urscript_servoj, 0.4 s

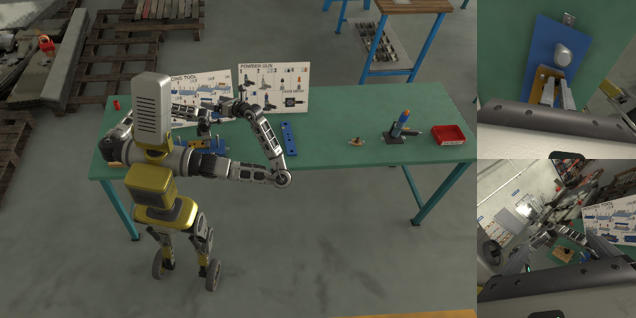R joints 25 80 28 130 -41 59 10, 289 -182 501, 37 91 -20, 83 -42 -36, 110. L joints 86 -2 -100 80 88 -79 -165, 401 -88 75, 0 -1 -100, -92 -38 1, 10. Torso joints 469. Base. Camera -762 -533 1518, 60 14 -79, 22 -98 -1
servoj([0.4375, 1.3877, 0.4941, 2.2668, -0.7089, 1.0261, 0.1826]) # right
rq_move(0) # right
servoj([1.4972, -0.0308, -1.7492, 1.4037, 1.5304, -1.3727, -2.8744]) # left
rq_move(231) # left
set_torso([0.469])
set_base([0.000, 0.000, 0.0000])

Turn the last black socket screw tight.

servoj([0.4374, 1.3871, 0.4954, 2.2676, -0.7099, 1.0266, 0.1840]) # right
servoj([1.4962, -0.0264, -1.7485, 1.4100, 1.5306, -1.3709, -2.8693]) # left
rq_move(196) # left
set_base([0.000, 0.000, 0.0001])
